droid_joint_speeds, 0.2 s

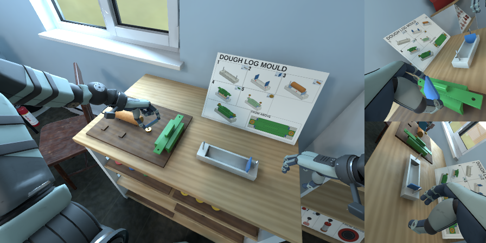R joints 148 52 33 123 28 -18 -75, 439 -176 958, 0 1 -100, 53 85 1, 44, tips 12 11 104, 20 67 105, 5 67 105, -9 34 56. L joints 158 42 -26 108 -36 -32 -50, 453 310 956, -3 -42 -91, -83 52 -21, 33, tips 13 -8 104, 13 -70 105, 6 -37 53, -8 -36 47. Torso joints 667. Base. Head 24 47. Camera 126 34 1400, 62 28 -73, 41 -91 0

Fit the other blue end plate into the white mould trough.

[0.00, 0.00, 0.00, 0.00, 0.00, 0.00, 0.00, 0.46, 0.000, 0.000, 0.000, 0.000, 0.000, 0.000, 0.000, 0.000, 0.000, 0.000, 0.000, 0.000, -0.11, -0.07, 0.37, 0.23, 0.22, 0.33, 0.72, 0.78, 0.000, 0.000, 0.000, 0.000, 0.000, 0.000, 0.000, 0.000, 0.000, 0.000, 0.000, 0.000, 0.000, 0.000, 0.000, 0.00, 0.00, 0.00]
